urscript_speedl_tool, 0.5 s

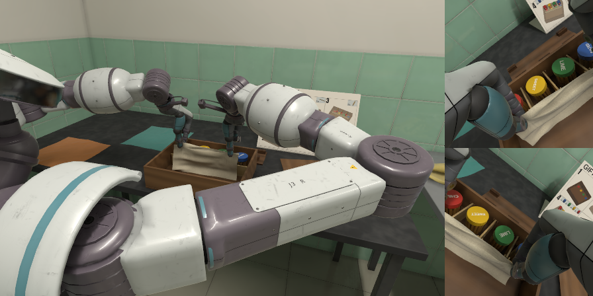R 42 426 878, -1 100 -7, 22 7 97, 0, tips 21 47 154, 25 65 155, 9 56 78. L -142 426 937, -3 100 -6, -38 -7 -92, 0, tips 21 -46 153, 25 -64 155, 9 -56 79. Base. Camera 1334, 1 43 90, 100 -3 0

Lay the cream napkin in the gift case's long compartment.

speedl(in_tool([0.002, -0.023, 0.041, 0.09, -0.01, 0.00]), a=5) # right
rq_move(255) # right
set_thumb([0.000, 0.000, 0.000]) # right
set_index([0.000, 0.000, 0.000]) # right
set_middle([0.000, 0.000, 0.000]) # right
speedl(in_tool([0.003, 0.024, 0.040, -0.09, 0.01, 0.00]), a=5) # left
rq_move(255) # left
set_thumb([0.000, 0.000, 0.000]) # left
set_index([0.000, 0.000, 0.000]) # left
set_middle([0.000, 0.000, 0.000]) # left
set_base([0.000, 0.000, 0.000])
